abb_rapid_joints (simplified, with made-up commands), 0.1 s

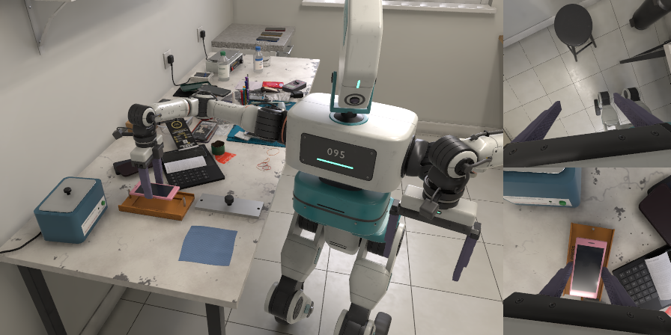R joints 112 108 -97 110 -91 106 77, 269 -551 72, 0 0 -100, -97 -26 0, 71. L joints -21 128 45 116 129 -89 48, 350 267 211, 0 0 -100, 0 -100 0, 128. Torso joints 205. Base. Camera 1065 264 854, -73 -41 -54, -49 87 -1
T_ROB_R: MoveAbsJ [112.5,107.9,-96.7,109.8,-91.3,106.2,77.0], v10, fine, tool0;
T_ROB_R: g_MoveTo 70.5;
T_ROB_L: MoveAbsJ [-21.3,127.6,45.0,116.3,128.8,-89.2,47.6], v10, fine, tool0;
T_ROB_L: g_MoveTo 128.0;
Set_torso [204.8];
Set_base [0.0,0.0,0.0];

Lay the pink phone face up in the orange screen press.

T_ROB_R: MoveAbsJ [110.9,108.7,-98.7,110.6,-92.2,102.7,77.0], v100, fine, tool0;
T_ROB_R: g_MoveTo 56.3;
Set_base [-0.2,0.1,0.0];
